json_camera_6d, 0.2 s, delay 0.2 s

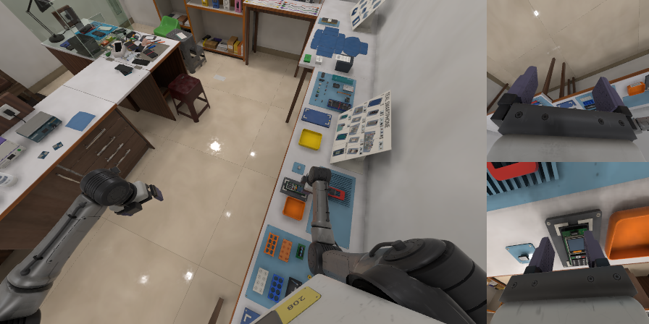R 338 135 872, 0 44 90, -37 83 -41, 52. L -341 140 558, 0 45 89, 88 -43 22, 94. Base. Camera 889, 0 -45 -89
{"right": {"position": [0.338, 0.135, 0.872], "rotation": [0.927, 0.334, -0.169, -0.375, 0.831, -0.411], "gripper": 0.052}, "left": {"position": [-0.341, 0.140, 0.558], "rotation": [-0.480, -0.784, 0.393, 0.878, -0.429, 0.215], "gripper": 0.094}, "base": [0.000, 0.000, 0.000]}

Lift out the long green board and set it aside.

{"right": {"position": [0.292, 0.131, 0.876], "rotation": [0.927, 0.335, -0.168, -0.375, 0.831, -0.412], "gripper": 0.052}, "left": {"position": [-0.340, 0.140, 0.558], "rotation": [-0.480, -0.784, 0.393, 0.877, -0.429, 0.214], "gripper": 0.094}, "base": [0.000, 0.000, 0.000]}
